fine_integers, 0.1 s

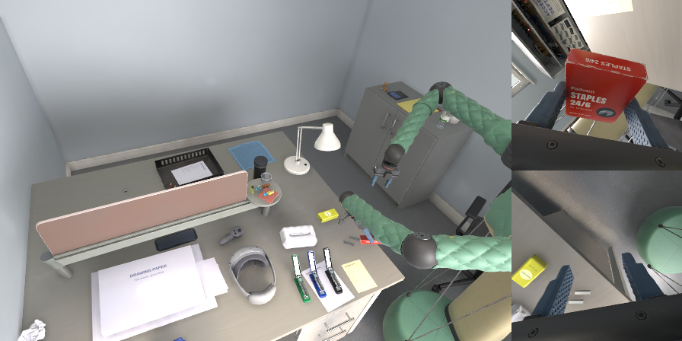R 517 -399 222, 1 0 -100, -100 4 -1, 62. L 594 -121 127, -58 59 -56, -28 -79 -54, 70. Base. Camera 1188 807 1345, -1 -74 -68, -100 -5 7
51729,-39852,22173,-21729,22618,-50,6177,59423,-12057,12706,-23210,890,8958,7007,0,0,0

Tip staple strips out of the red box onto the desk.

51727,-39820,22189,-21726,22612,-53,6177,58133,-11433,12939,-22119,568,9468,6474,0,-2,0
